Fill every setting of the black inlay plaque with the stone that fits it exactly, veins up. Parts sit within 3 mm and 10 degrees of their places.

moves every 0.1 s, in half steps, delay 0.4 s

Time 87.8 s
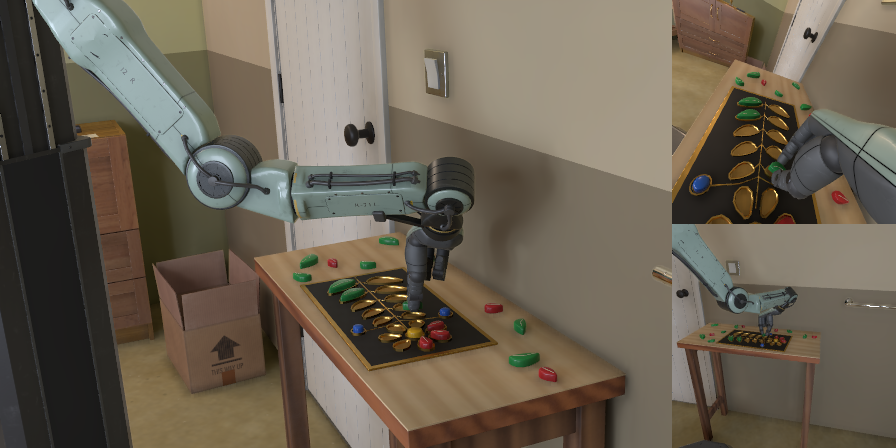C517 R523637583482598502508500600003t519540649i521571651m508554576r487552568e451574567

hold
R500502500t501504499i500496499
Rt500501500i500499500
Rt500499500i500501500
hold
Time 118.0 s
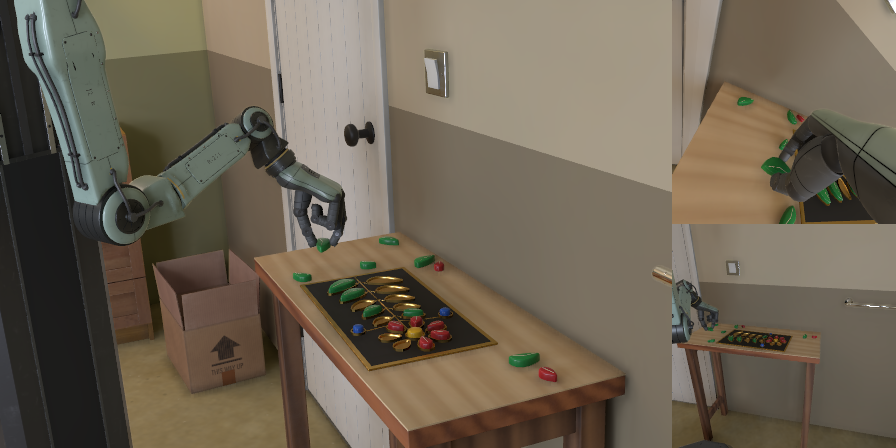C517 R484630651499600499600501498010t520535649i521577650m508552578r486551569e399592585

R532500468500452500500
R534500467500450498500
R535500465500450498500
R537500466500450498500
R537508466500448500500
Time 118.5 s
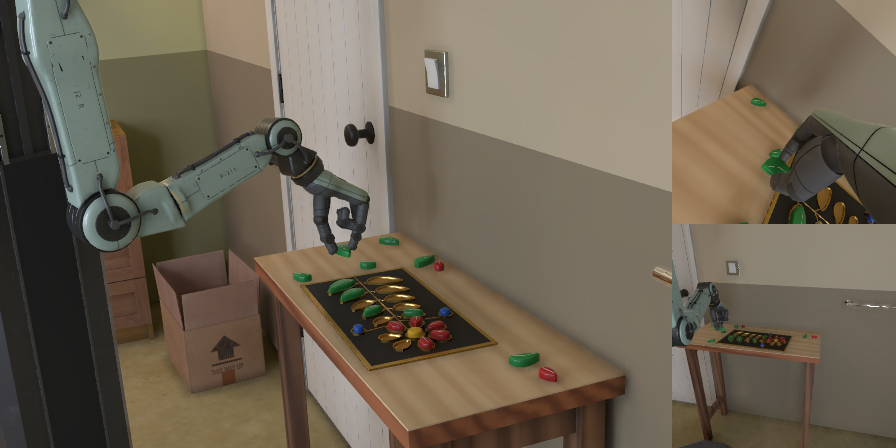C517 R494630642499600500589501545011t520535649i521577650m508554576r486552567e398593581

R537512465500446500500
R534516467500448500500
R532518468500452500500
R524516477500464500500
R513510487498480500500
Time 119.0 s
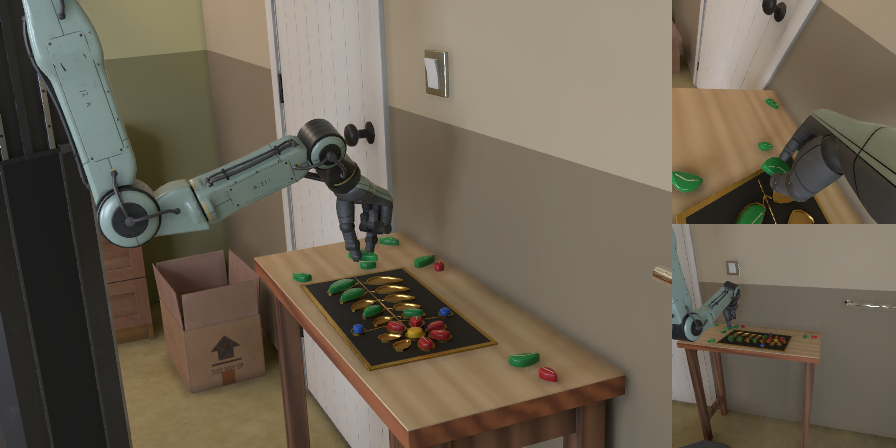C517 R504631633500600500558500582011t520535649i521577650m508554576r486552567e410591582

R505504495498492500500
R500500498
R500500500500500500500
hold
hold
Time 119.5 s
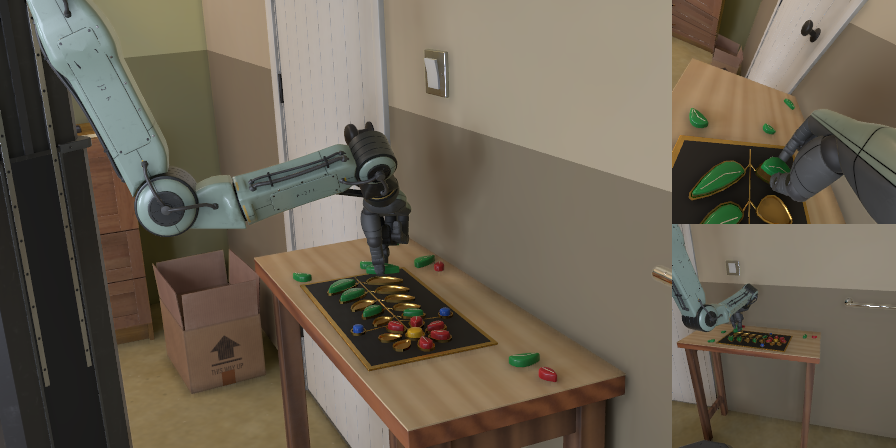C517 R511635626500600500523500597011t520535649i521577650m508554576r486552567e425588582

R500502500
R500506500
R502514500
R502520500500502500500
R502516500
R500512500
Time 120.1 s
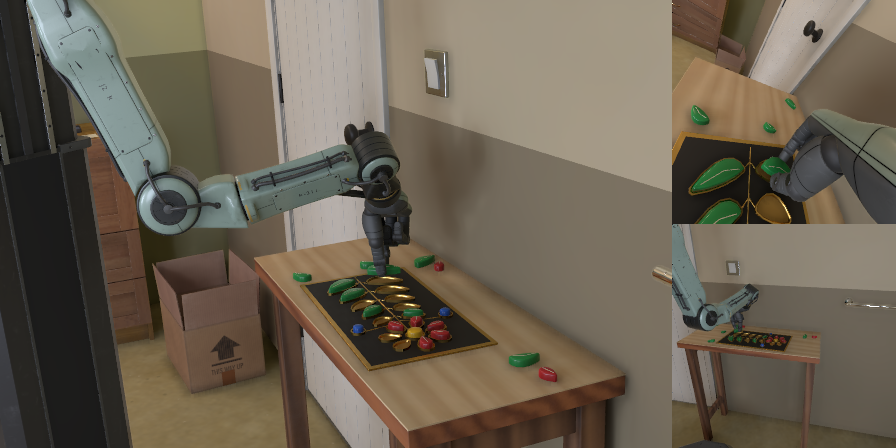C517 R512636626500600500522500598011t520535649i521577650m508554576r486552567e425587582

hold
hold
hold
hold
R500502500t501508498i501493499
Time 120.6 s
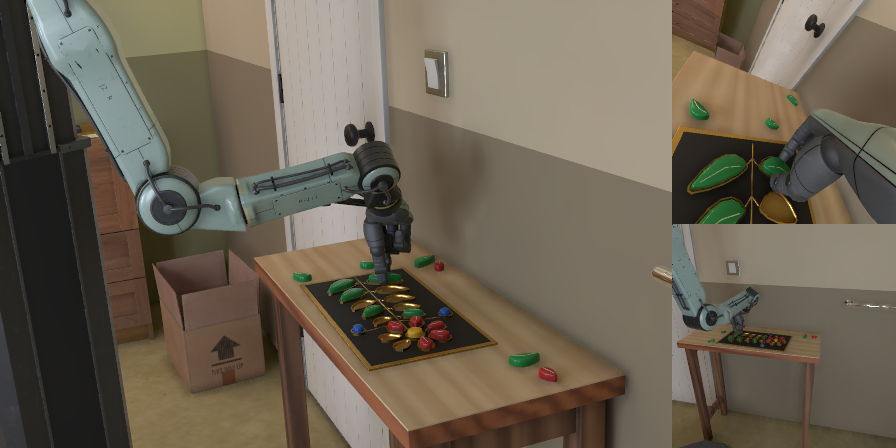C517 R512640626500600500523500597011t520535649i521577650m508554576r486552567e425587582

Rt500503499i500497499
Rt500499500i500500499
R500502500i500500499
Rt500499500i500501500
R500500500t500499500
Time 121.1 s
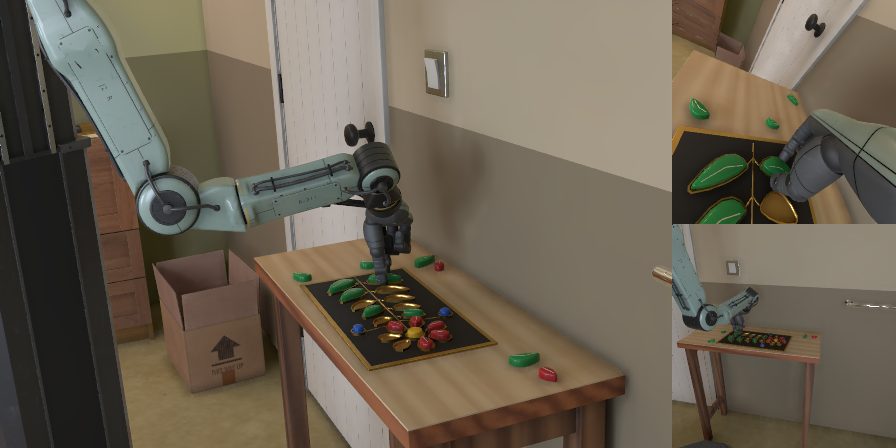C517 R512640626500600500523500597011t520535649i521577650m508554576r486552567e425587582

R500492500t500497500i500502500
R500480500t500495500i499504500m500499503r500499502
R500466502t500496500i500503500m500499507r500497507
R499458506500496500500t500498500r501497508
R495464521500490500500r501498508
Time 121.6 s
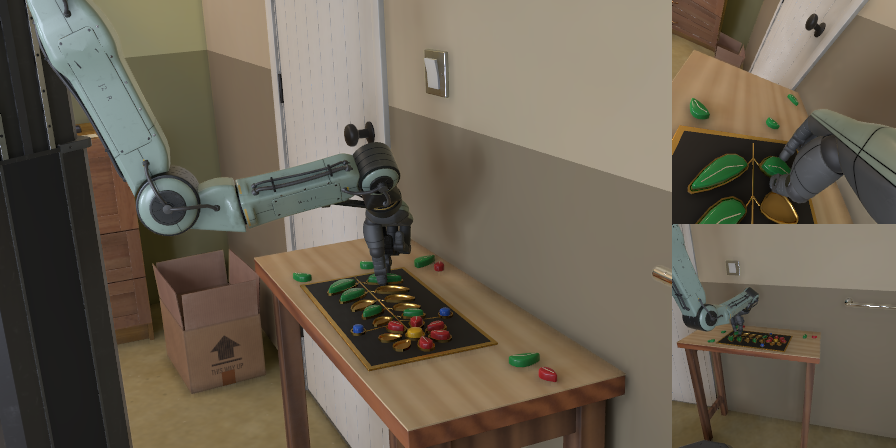C517 R512640626500600500523500597014t520534649i520579650m508554576r486552567e425587582

R489478538500482500500t500501500m500498505r500499506
R484496558500474502500m500498505
R482510570500468502500
R482518570500468500500m500500503r500500501
R482520561500472500500m500501502
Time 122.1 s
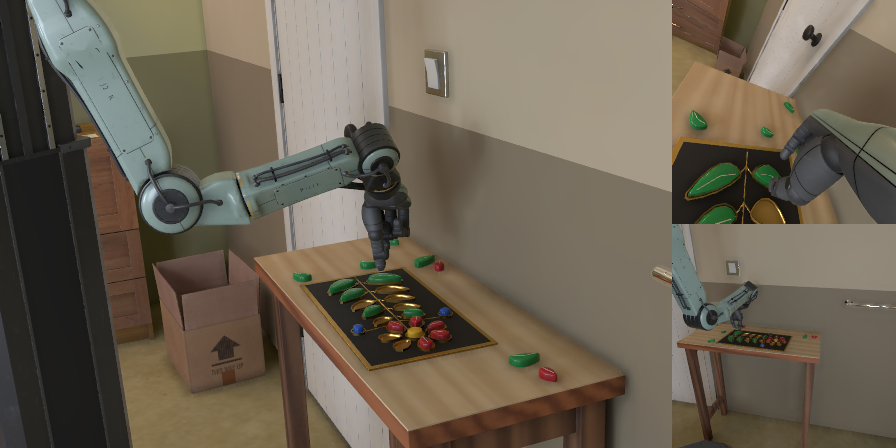C517 R512632627501600500521500598019t519529649i520583650m508553582r487549574e426587583

R488514544500480500500
R492508525502488500500m500501501
R497502512m500501501
R500500502
hold
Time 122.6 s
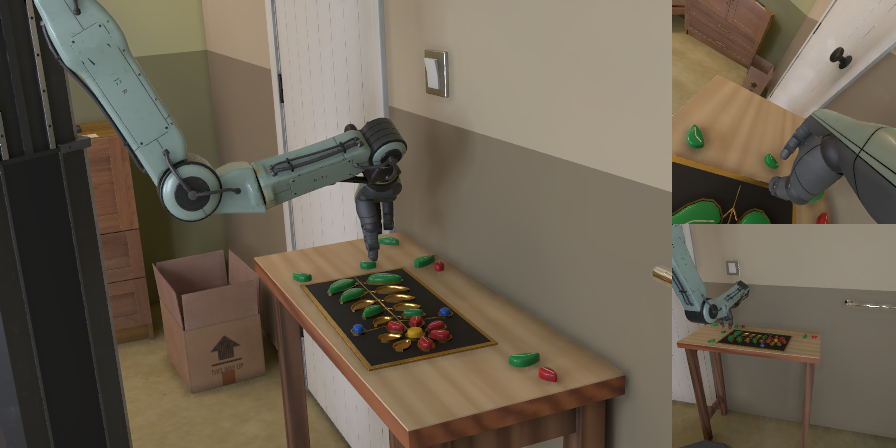C517 R507634645500600499492501600017t519530649i520583650m508551588r486548579e433584590

hold
R496506499500498500500t500503500i500498500
R494512499t500503499i500497499
R494520499500498500500t500507499i500493499m500500498r500500498
R494526499500496500500t500501500i499500500m499500500r500500501
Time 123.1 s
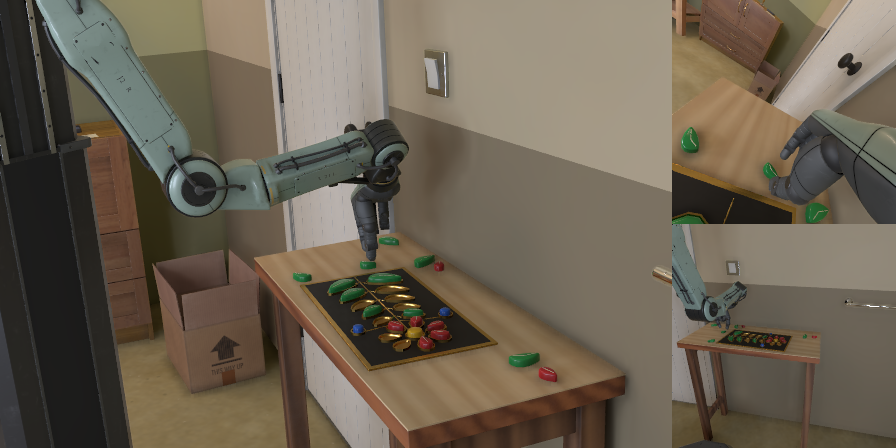C517 R506635649500600500487500599018t519530649i520583650m508552589r486548579e434583592

R496522501t500503500i500498500m499500500r500500499
R500514500t500498500i500501500r500500501
R500506500m500501501
hold
hold
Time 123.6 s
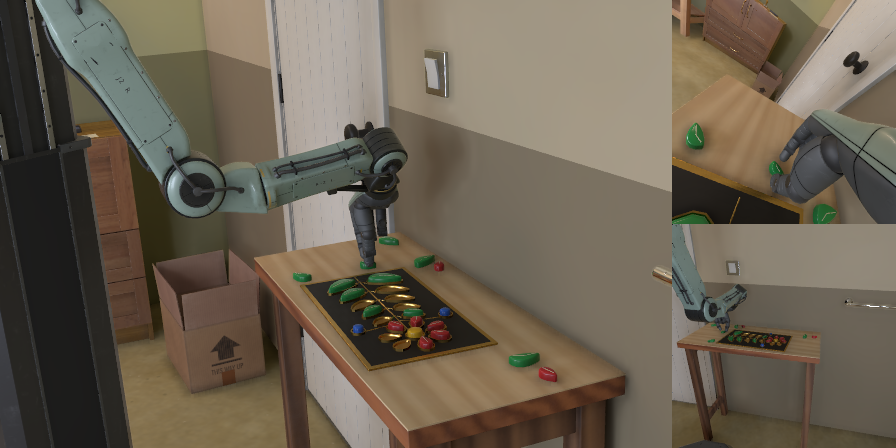C517 R504640649500600500484500599010t520535648i520578650m508552588r486548579e433583592

Ri499501500
Rt500504500i500497500m500500498r500500499
Rt501507499i501494499m500499496r500500496
hold
R500490500t500506499i500495499m500500496r500500496
R500478500i500497499m500500496r500500497
R500462498500502500500m500500496r500500497
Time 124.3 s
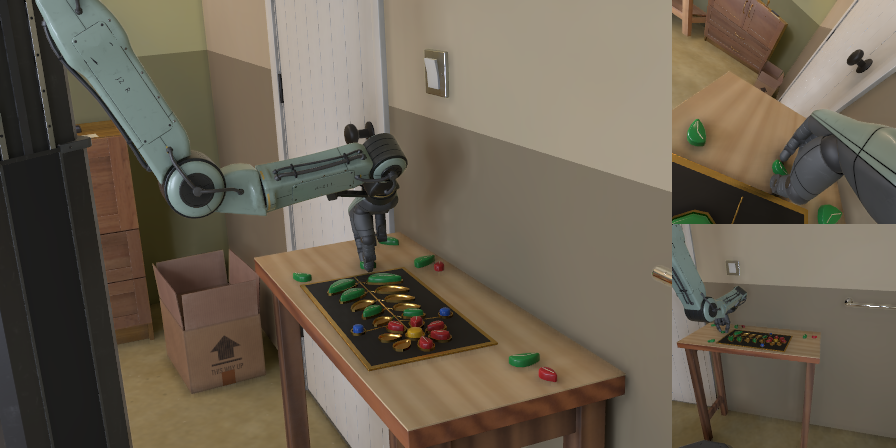C517 R504641649500600500484500599013t519534648i520579649m508553590r486548579e433584592

R499452494500504500500t500503499i500497499m500500496r500501497
R500458482500514500500t501504499i500497500m500500496r500501497
R501472469500528500500m500500496r500501497
R503488451500542500500m500500497r500501497
R504496437500554500500t501504499i501496499m500501497r500501497
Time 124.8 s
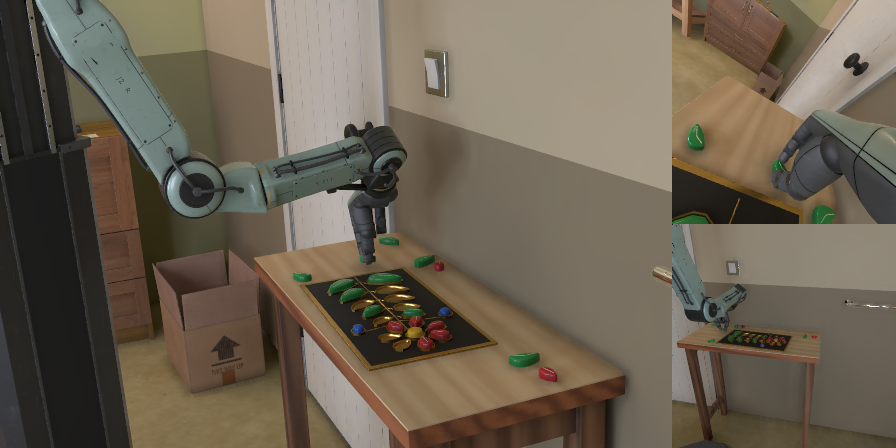C517 R504637649500600500484500599003t520540648i521573648m508552583r486548574e433584591

R502500429500562500500r500501498
R503500425500566500500m500502498r500502499
R503502425500566500500m500501499
R503502425498566500500i500496499
R504502423498568500500
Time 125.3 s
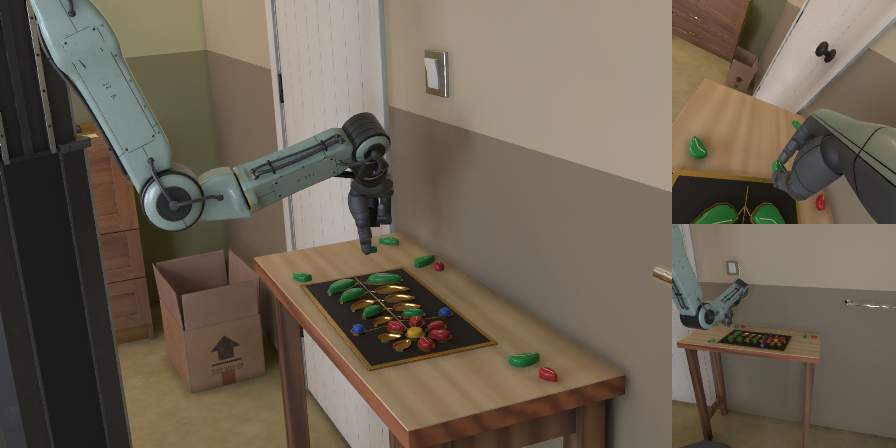C517 R505630638500600500516500599003t520541648i521573649m508553577r486550569e423588586

R504500423498568500500
R504500423498568500500t501505499
R504502423498568500500
R504502423498568500500
R504504423498568500500
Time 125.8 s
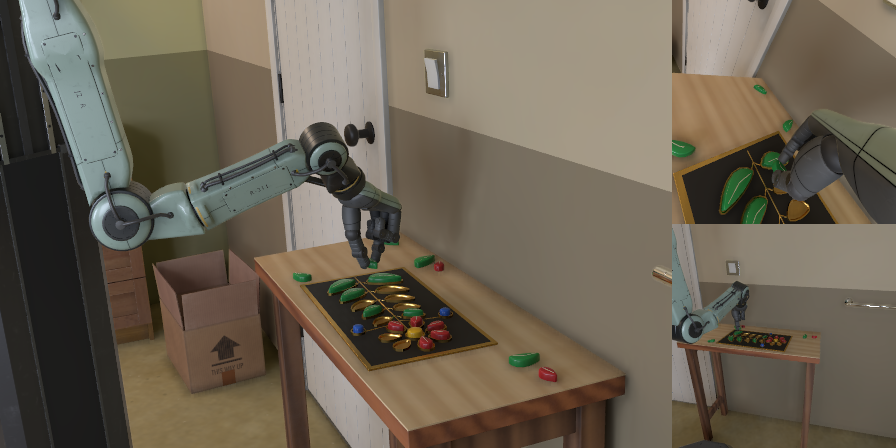C517 R506630617500600501572500569003t520541648i521573649m508554576r486552568e405592580

R503510425498566500500i501495499
R505516427498564500500
R505520435498558500500
R504520448496548501500
R502516464496534501500
